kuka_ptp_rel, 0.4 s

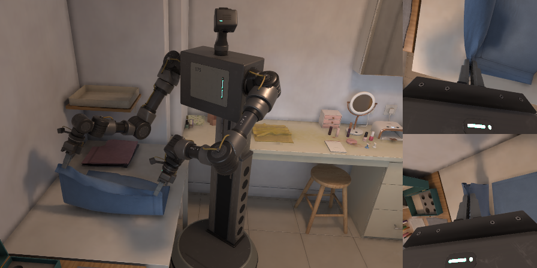R joints 32 8 3 85 4 -89 48, 676 -377 260, 46 -14 -88, -77 -55 -31, 4. L joints 59 7 -97 99 -62 -56 108, 453 -31 154, 43 -23 -87, -79 -57 -24, 6. Torso joints 904. Base. Camera 1259 841 1062, -70 -55 -46, -62 78 3

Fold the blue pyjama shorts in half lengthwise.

R: PTP_REL {A1 6.41, A2 -2.19, A3 -4.11, A4 -10.92, A5 -0.12, A6 4.80, A7 0.53}
R: GRIP(0.0)
L: PTP_REL {A1 0.60, A2 3.45, A3 1.01, A4 -0.89, A5 2.32, A6 1.22, A7 -1.86}
L: GRIP(4.1)
SET_base({forward -24.3, left 0.6, turn_left -3.05})
